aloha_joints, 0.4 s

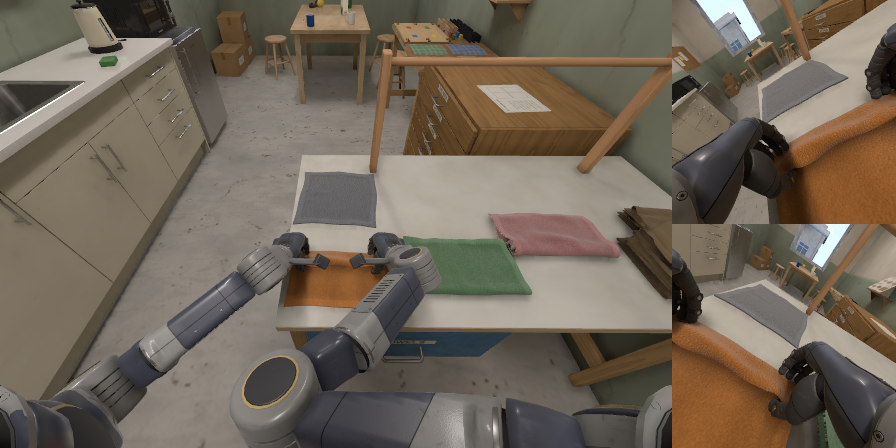R joints -71 66 111 104 -16 -53 -58, 513 -99 826, 16 16 -98, 99 0 16, 39, tips 15 18 125, 21 73 125, 4 73 125, -12 73 121, -28 75 109. L joints 49 37 -90 103 7 -64 55, 513 86 826, 16 -15 -98, -99 0 -16, 31, tips 15 -27 124, 21 -73 125, 4 -72 125, -13 -70 122, -28 -72 109. Torso joints 559. Base. Head 0 48. Camera 112 1 1418, 67 0 -74, 0 -100 0
[0.862, 0.649, -1.577, 1.798, 0.121, -1.114, 0.968, 0.32, 0.015, -0.027, 0.124, 0.021, -0.073, 0.125, 0.004, -0.072, 0.125, -0.013, -0.070, 0.122, -0.028, -0.072, 0.109, -1.235, 1.159, 1.932, 1.811, -0.287, -0.920, -1.020, 0.41, 0.015, 0.018, 0.125, 0.021, 0.073, 0.125, 0.004, 0.073, 0.125, -0.012, 0.073, 0.121, -0.028, 0.075, 0.109, 0.559, 0.000, 0.000, 0.000, 0.000, 0.838]

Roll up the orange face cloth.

[0.822, 0.682, -1.531, 1.786, 0.208, -1.167, 0.950, 0.37, 0.015, -0.021, 0.124, 0.021, -0.072, 0.125, 0.004, -0.072, 0.125, -0.013, -0.072, 0.121, -0.028, -0.075, 0.109, -1.199, 1.203, 1.922, 1.800, -0.386, -0.944, -0.996, 0.21, 0.016, 0.031, 0.123, 0.021, 0.066, 0.124, 0.004, 0.069, 0.124, -0.012, 0.065, 0.121, -0.028, 0.069, 0.109, 0.559, 0.000, 0.000, 0.000, 0.001, 0.838]
